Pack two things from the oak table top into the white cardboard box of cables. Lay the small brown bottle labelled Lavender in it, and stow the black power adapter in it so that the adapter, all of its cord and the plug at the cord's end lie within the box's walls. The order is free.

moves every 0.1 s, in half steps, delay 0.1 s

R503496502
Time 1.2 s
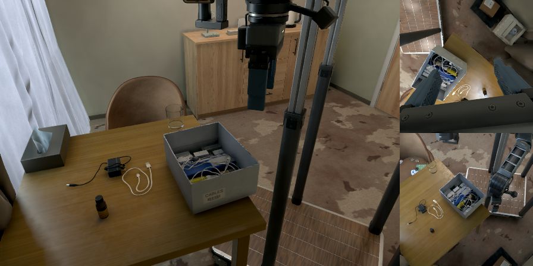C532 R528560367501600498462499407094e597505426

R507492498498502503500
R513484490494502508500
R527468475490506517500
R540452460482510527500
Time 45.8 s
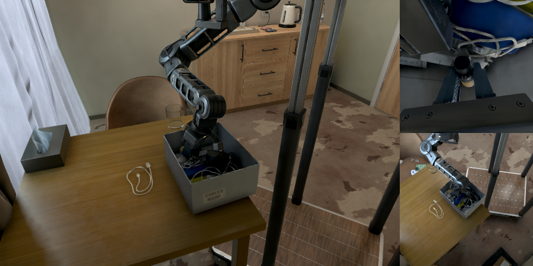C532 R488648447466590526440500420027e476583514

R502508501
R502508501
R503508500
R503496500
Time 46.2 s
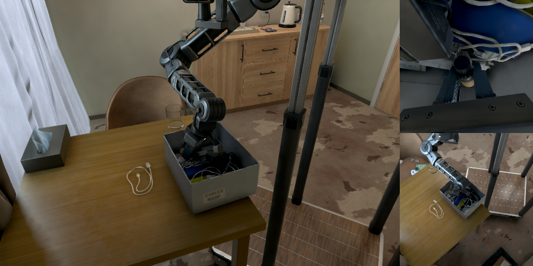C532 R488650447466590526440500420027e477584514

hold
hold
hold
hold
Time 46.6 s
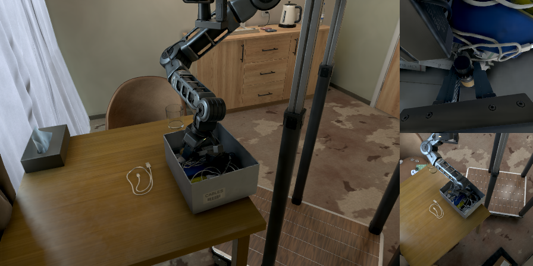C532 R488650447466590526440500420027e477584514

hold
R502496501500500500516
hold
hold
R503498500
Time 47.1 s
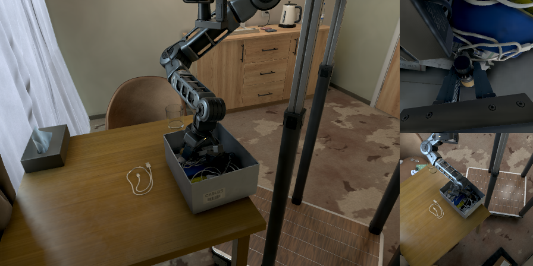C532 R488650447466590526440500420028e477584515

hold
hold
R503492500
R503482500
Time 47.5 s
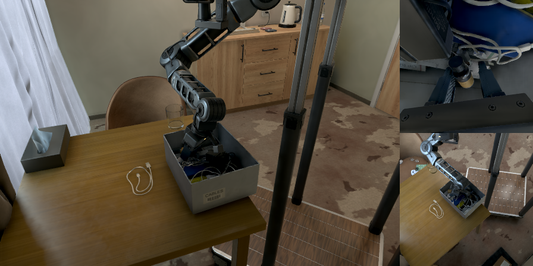C532 R488650447466590526440500420043e477584514

R504464498497500498500
R508442496492500491500e490486517
R513428490486502482500e482474521
R519424484483502477500e474460521
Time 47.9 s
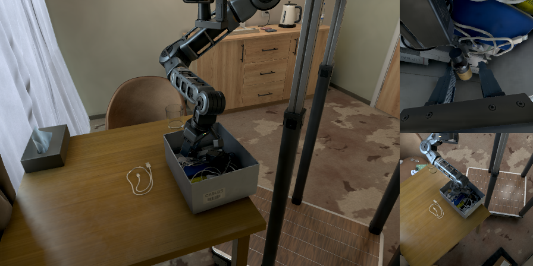C532 R489644446468592524440500420043e476583516

R524430481481500473500e480468523
R526436479479500472500e492488527
R527440478477500470540e497494528
R528442476477500470540e489478524
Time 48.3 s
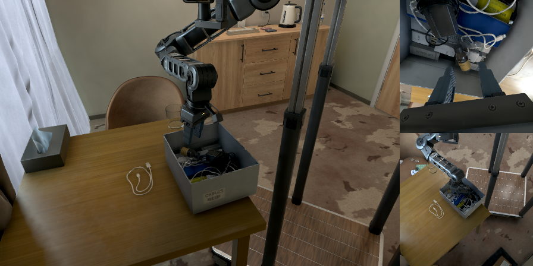C532 R493629442486599510439500420043e472577521

R526446479481500473540e490478523
R519458484486500479540e500496517
R513472490490500487540e503506512
R509486494495500494539e502504507
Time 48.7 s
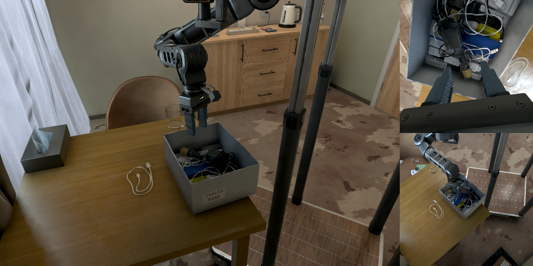C532 R497619438505600496439500420054e471574525

hold
R503496500
hold
hold
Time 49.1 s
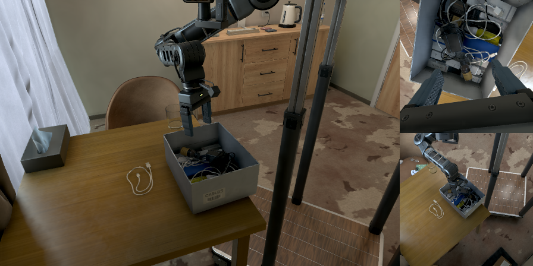C532 R498617437508599494439500420090e471575526

hold
hold
hold
hold
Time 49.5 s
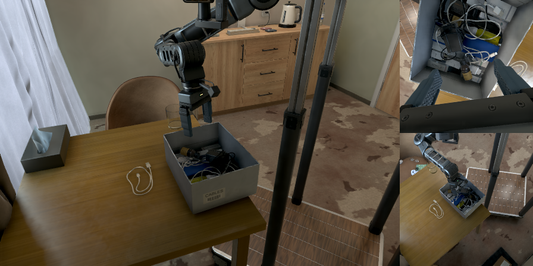C532 R498617437508600494439500420093e471575526

hold
hold
hold
hold
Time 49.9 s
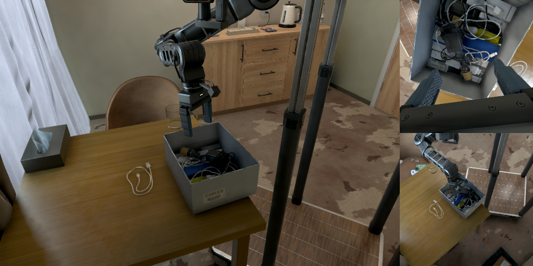C532 R498617437508600494439500420093e471575526

done
